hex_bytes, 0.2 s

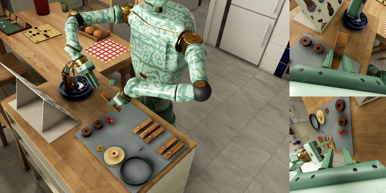R -222 834 1019, 51 76 -41, -55 65 52, 30. L -134 897 965, -58 75 33, 46 -4 89, 27. Base. Camera 1033, 2 66 75, 100 -4 0

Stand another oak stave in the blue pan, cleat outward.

7EA76587B899799722BAB8827E5806780883906FFF800800800
